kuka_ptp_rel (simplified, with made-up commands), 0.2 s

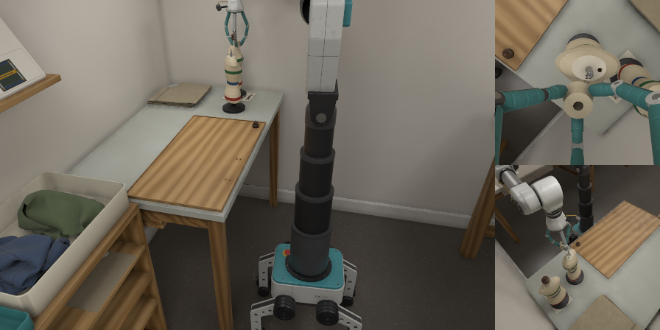R joints 84 91 -81 76 -91 93 -109, 400 -654 1142, 0 0 -100, 8 -100 0, 29, tips 0 -20 199, 19 11 199, -18 10 199. Torso joints 529. Base. Camera 44 1159 1652, 15 -83 -55, -99 -16 -3

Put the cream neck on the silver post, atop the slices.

PTP_REL {A1 -0.01, A2 -2.84, A3 0.31, A4 -3.14, A5 -0.58, A6 0.20, A7 -0.34}
GRIP(13.9)
